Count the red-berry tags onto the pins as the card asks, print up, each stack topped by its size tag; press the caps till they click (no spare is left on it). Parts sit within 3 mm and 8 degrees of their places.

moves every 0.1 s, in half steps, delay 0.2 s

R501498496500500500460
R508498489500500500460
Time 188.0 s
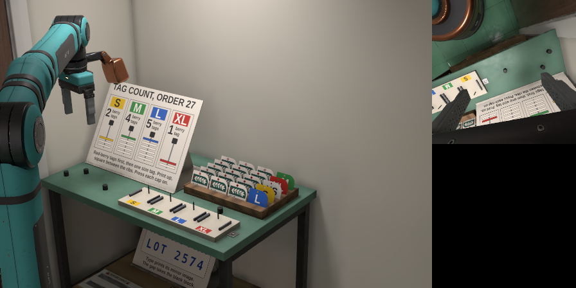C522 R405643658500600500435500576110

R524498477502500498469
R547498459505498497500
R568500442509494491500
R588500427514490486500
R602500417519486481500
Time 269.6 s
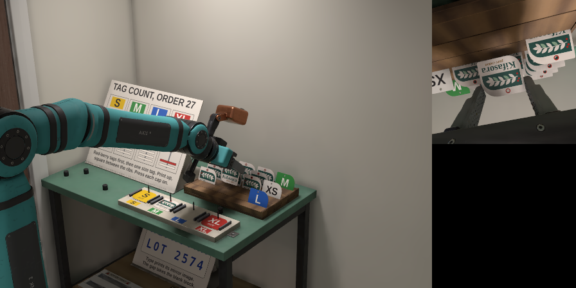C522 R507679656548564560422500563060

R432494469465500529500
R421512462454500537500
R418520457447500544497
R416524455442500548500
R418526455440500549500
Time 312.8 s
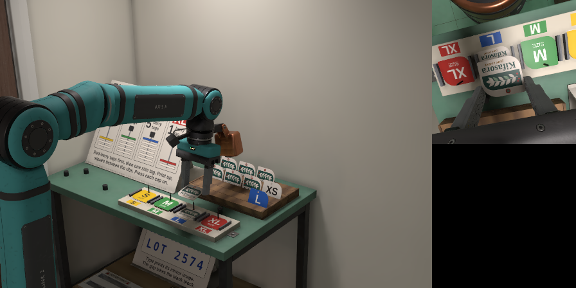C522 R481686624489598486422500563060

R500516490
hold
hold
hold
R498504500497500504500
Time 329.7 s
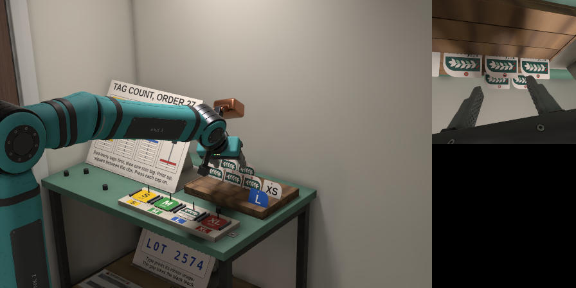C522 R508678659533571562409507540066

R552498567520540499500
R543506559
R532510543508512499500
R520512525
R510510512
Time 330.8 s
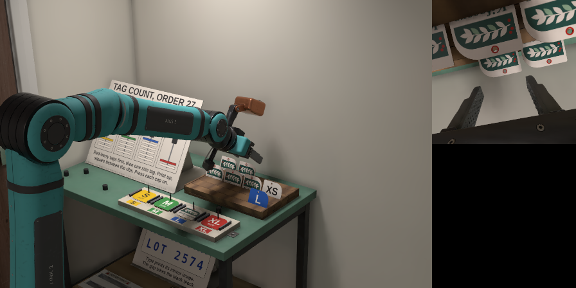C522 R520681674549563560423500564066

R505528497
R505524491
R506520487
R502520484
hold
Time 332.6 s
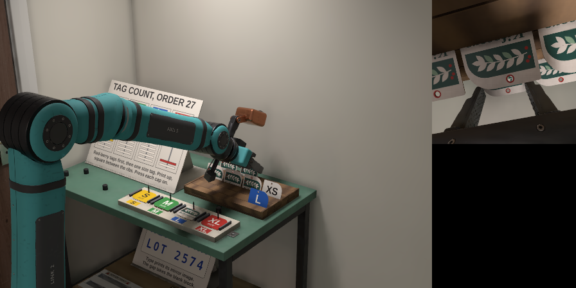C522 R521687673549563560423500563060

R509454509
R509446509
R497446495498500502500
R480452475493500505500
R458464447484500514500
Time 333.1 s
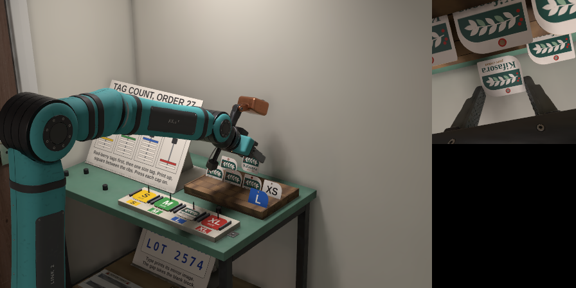C522 R523678674549563560423500563060

R441478426472500522500
R430492412461500532500
R423500405454500537500
R424508403449500543500
R422510403447500544500
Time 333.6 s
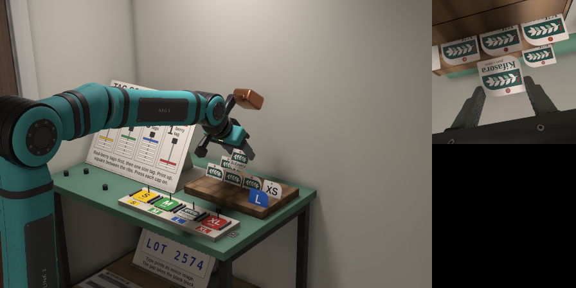C522 R511674660538581545423500563060

R424514403444500546500
R424516403442500546500
R422522401444500546500
R422526401447500544497
R424532403452500539500
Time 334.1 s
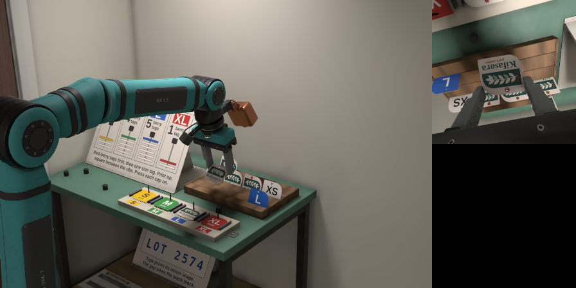C522 R496678641509599510423500563059

R429538410460500534500
R442542428472500522497
R458542445484500514500
R473536465
R485526481
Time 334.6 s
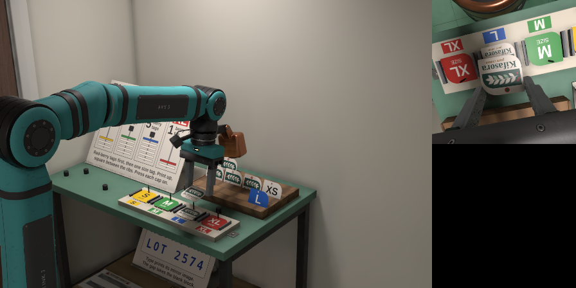C522 R483686624488598485422500563059

R493516491
hold
hold
hold
hold
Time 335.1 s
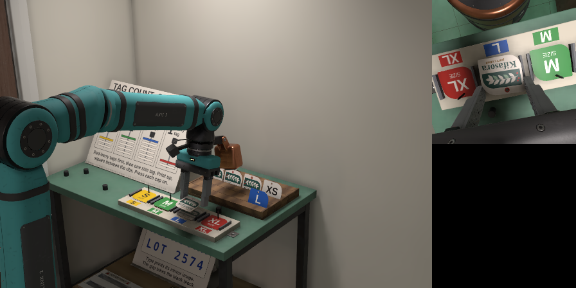C522 R481690622487598484422500563059

R500504502498494502500
R500510502498488502500
R501514504498488502500
R500514500
R500510498
R498506498500500500508
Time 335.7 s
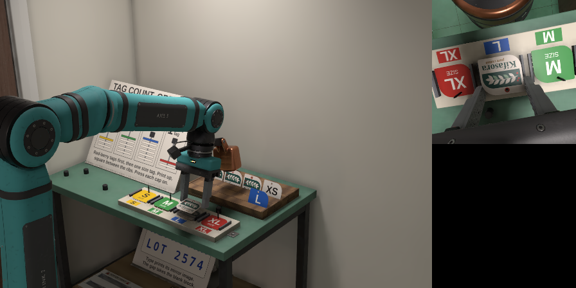C522 R481692622487597482419500559059

hold
hold
hold
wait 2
R506488513502500498500
R513476532507500497500
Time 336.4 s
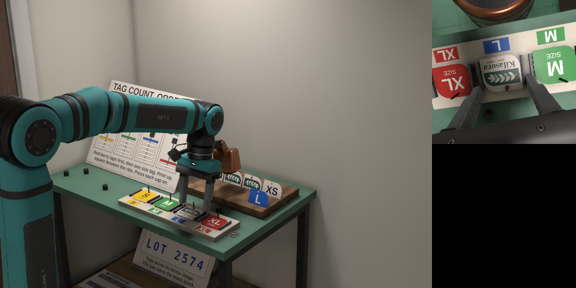C522 R481693622487597482419500559067

R525468561518500491500
R536464582529500482500
R541466599542500474500
R546468608553500470500
R546470608560500465500
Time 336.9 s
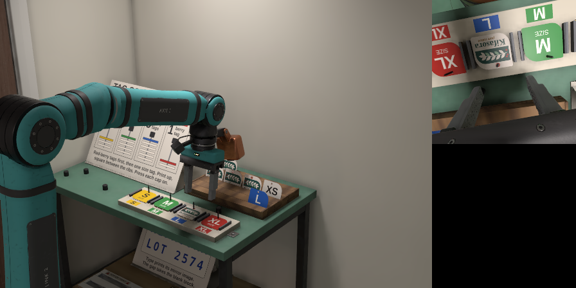C522 R487688635495600495419499559067

R546470606564500463500
R545472604565500461500
R545472604565500461500
R544472606564500463500
R546472608562500463500
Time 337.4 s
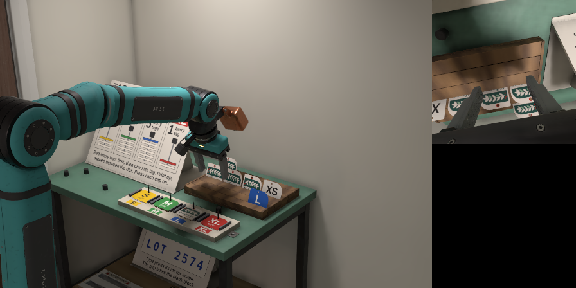C522 R496682657519591537418494557067

R546478608555500468500
R543486604547500473500
R537498589533500481500
R528508569520500489500
R517512545
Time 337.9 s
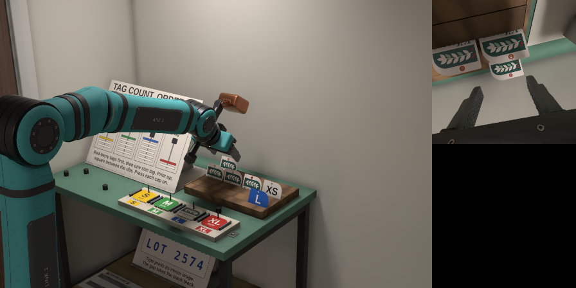C522 R505679679536566566416492554067

R510512526
R504508511
hold
hold
hold
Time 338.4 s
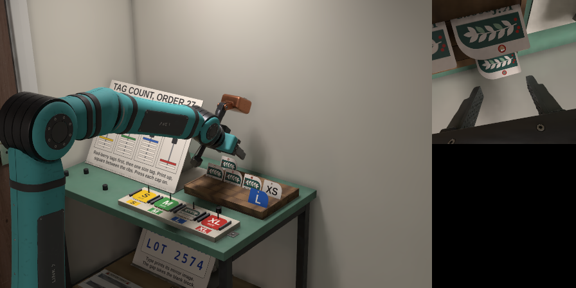C522 R508682685537563568416491554067

R498512500502500498500
R498526500
R496536497
R497534493500502500500
R500522488496506497500
R505510483493512493500
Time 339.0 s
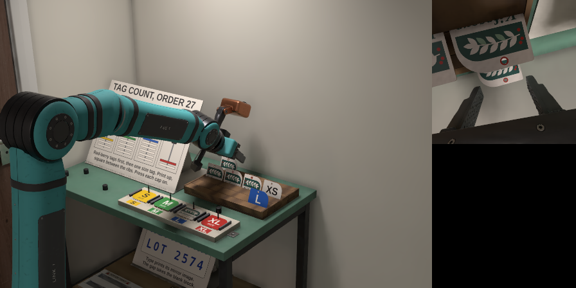C522 R507686686538562569416491554067

R507502481491516491500
R509496483492518489500
hold
R505494495497508493497
R503494496
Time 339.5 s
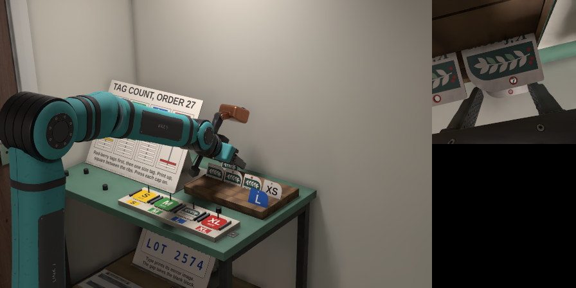C522 R508688683547563562421498561067

R500496498500502498497
R500496498500500500500
R498496498500500500497
hold
R498496498500500500497
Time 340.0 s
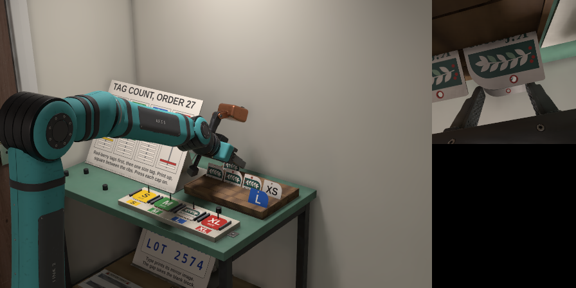C522 R509688682549563560422500563060

hold
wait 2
R500490498
R502484500
R505472505
R507464507
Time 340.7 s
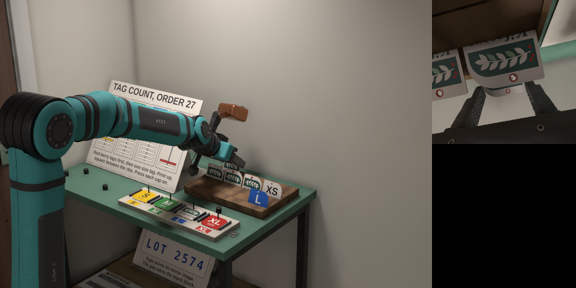C522 R509687683549563560422500563060

R510452512
R509446509
R499448492498500502500
R485452467495500505500
R467464436484500514500
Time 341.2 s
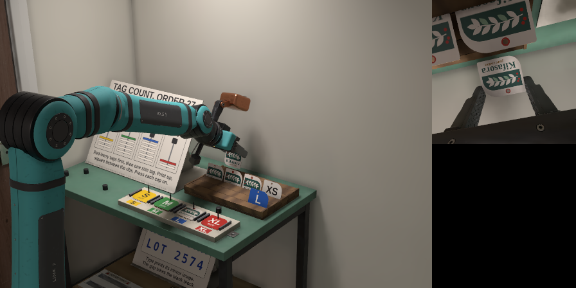C522 R511678684549563560422500563060

R455476414474500522500
R445490398461500530500
R440500390454500537500
R438508387447500542500
R440512388444500546500
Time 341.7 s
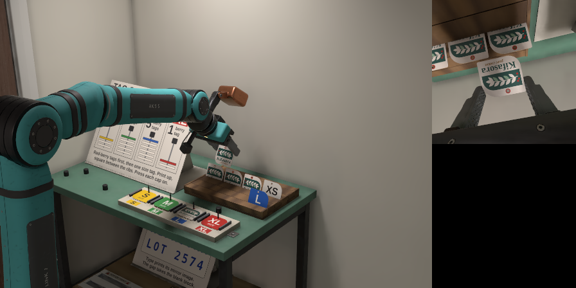C522 R502674668538580546423500563060

R440516388444500546500
R442516388444500546500
R443522384444500546500
R443526382445500544500
R449534385452500539500
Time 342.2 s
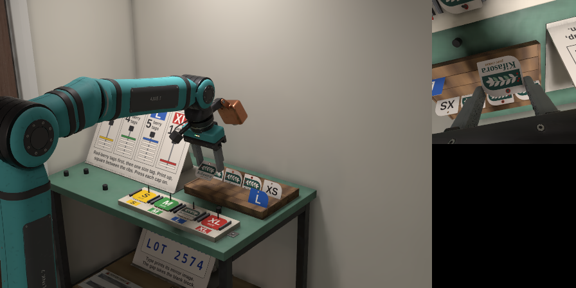C522 R490678645509599511422500563060

R454538392459500532500
R467540410472500522500
R478540430484500514500
R489534456
R494526475
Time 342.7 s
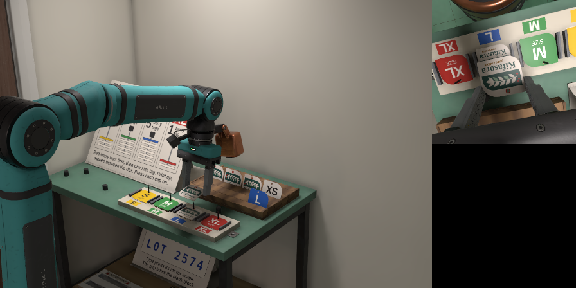C522 R482686625488598486422500563060

R498516488
R499506494
hold
hold
R498504500498500502500
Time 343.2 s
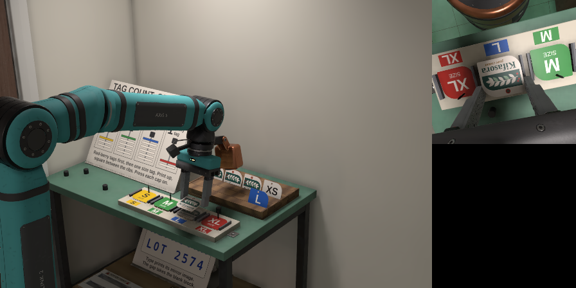C522 R481690622487598484422500563060

R498510500
R498516500
R498516498500500502500
R498512498
R498506498500500500507
hold
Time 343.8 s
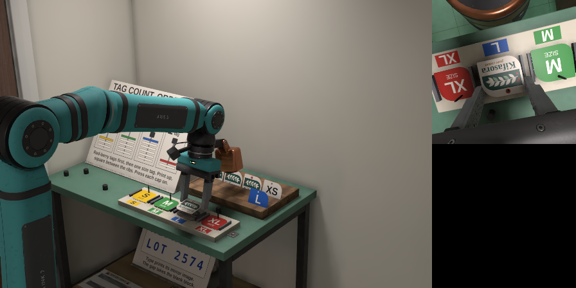C522 R481692622486598483422499563060

hold
hold
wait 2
R514486500505500497500
R532476503511500492500
R554468506523500481500
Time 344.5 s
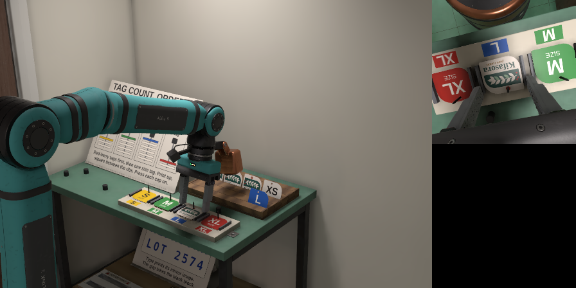C522 R481693622486598483422500563067

R569470509535500471500
R579472510546500463500
R583472513553500456500
R583472513558500450500
R583472515561500449500
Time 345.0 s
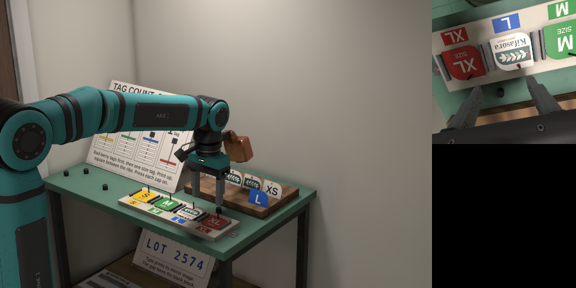C522 R493688624502600504422499563067

R583474515562500449500
R583472515562500449500
R583472513558500452500
R582474509549502457500
R576480504537502467500
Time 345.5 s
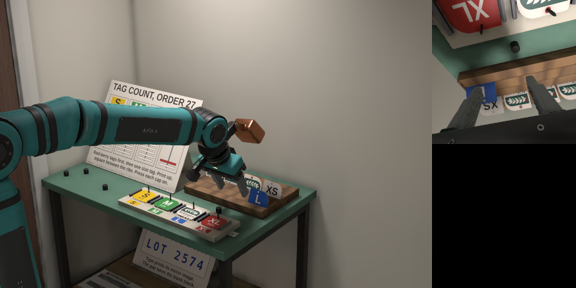C522 R510683627534583545422499562067

R568488502526502478500
R553496500
R534502501
hold
hold
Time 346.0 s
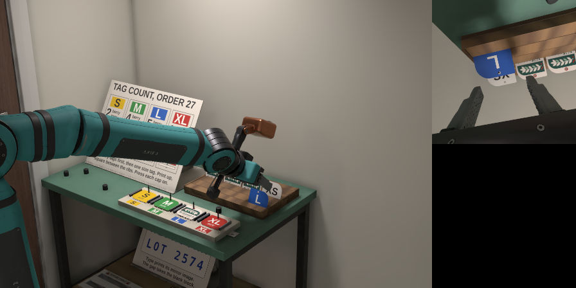C522 R524680629548564560422499562067

R500498500500500498500
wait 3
R498498498
R498500498
R496510497
R495524495500502500500
